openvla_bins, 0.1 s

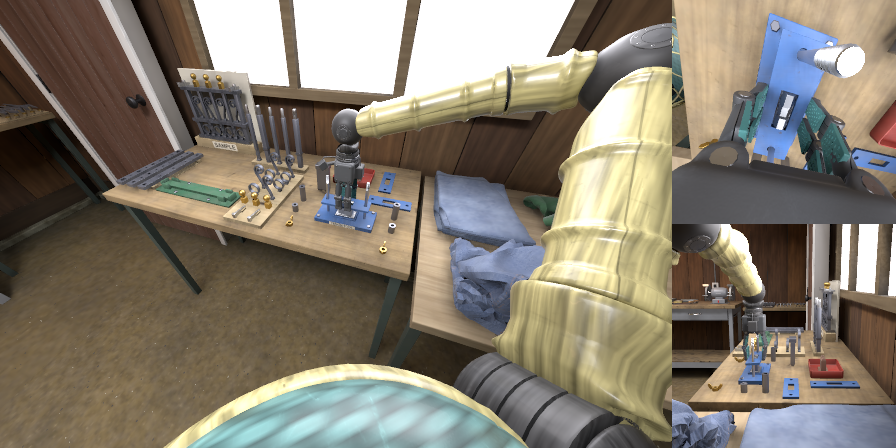R 33 -79 734, 0 73 68, 32 -65 69, 50. Base. Head -21 42. Camera 515, 0 -74 -67

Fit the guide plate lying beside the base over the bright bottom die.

128 133 133 128 128 128 82 128 128 128 128 128
